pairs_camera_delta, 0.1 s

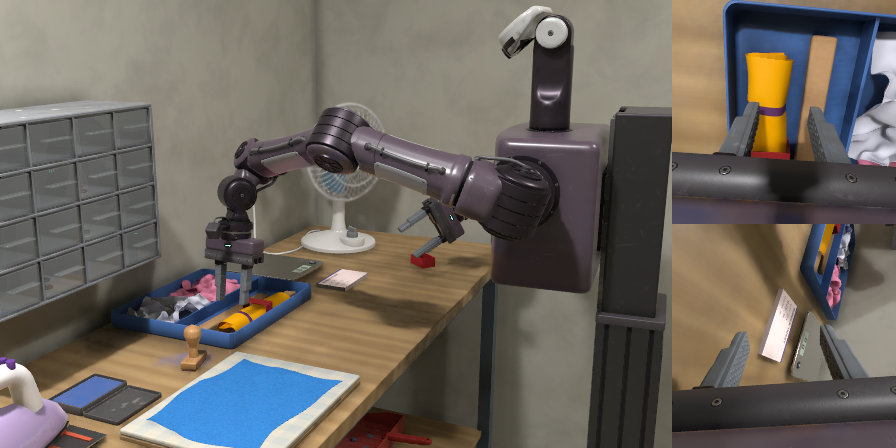R 177 39 1830, -82 56 -14, -48 -80 -36, 66. L -208 145 1559, -6 99 14, -90 -12 43, 45. Base. Camera 1405, -1 -97 -24

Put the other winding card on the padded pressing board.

R: position x=+0 y=+0 z=+0 | L: position x=-17 y=-8 z=+19 rotation rx=+4.4 ry=+0.8 rz=-0.8 grip=-2 | base forward=+0 left=+0 turn_left=+0.0
